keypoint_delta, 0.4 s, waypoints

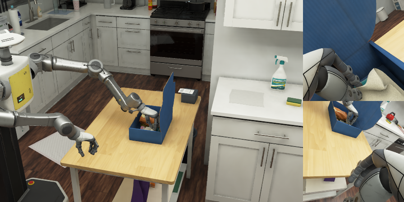R -337 1054 1499, 0 100 0, 79 0 61, 29, tips 15 28 135, 25 73 136, 7 73 135, -11 74 131. L 18 1185 1961, 20 98 -6, -94 21 28, 0, tips 17 -39 135, 25 -54 136, 6 -56 135, -11 -52 132. Base. Camera 1245, 0 45 89, 100 0 0

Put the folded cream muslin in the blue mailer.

R500500500496500497503500503t500501500i500500500m500500500r500500500 L500505502502499498502499497t501487495i498507497m500503499r500499500 B500500500
